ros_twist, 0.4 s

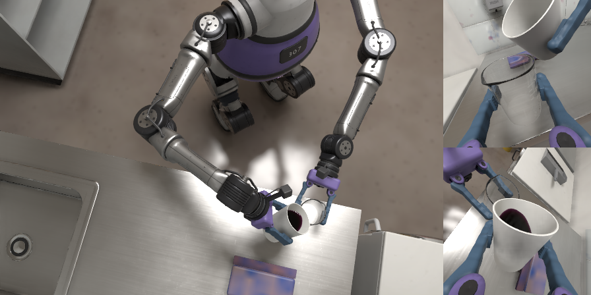R 631 -390 114, 59 38 -71, 77 -52 36, 77. L 647 -304 47, 55 -82 -17, -83 -56 0, 68. Camera 607 -551 1141, -23 12 -97, 53 85 -2

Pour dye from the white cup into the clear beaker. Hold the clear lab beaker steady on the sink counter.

right_twist: {linear: {x: 0.003, y: 0.028, z: 0.018}, angular: {x: -0.44, y: 0.08, z: 0.00}}
right_gripper: {position: 0.068}
left_twist: {linear: {x: 0.000, y: 0.000, z: 0.000}, angular: {x: 0.00, y: 0.00, z: 0.00}}
left_gripper: {position: 0.056}
